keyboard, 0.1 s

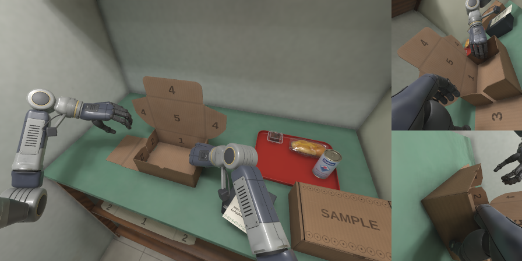R -8 555 410, 8 84 54, -98 -3 20, 1, tips 15 40 123, 20 57 124, 4 55 126, -13 55 121, -26 55 109. L -308 447 496, 31 92 22, -94 33 -4, 54, tips 15 -12 124, 21 -81 126, 4 -82 125, -13 -82 122, -27 -84 109. Base. Camera 1411, -4 69 72, 100 6 0

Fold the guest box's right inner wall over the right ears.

R> d11 f1 s1 x1 thumb -1 1 -1 L> a13 f11 w5 k2 q3 l3 x1
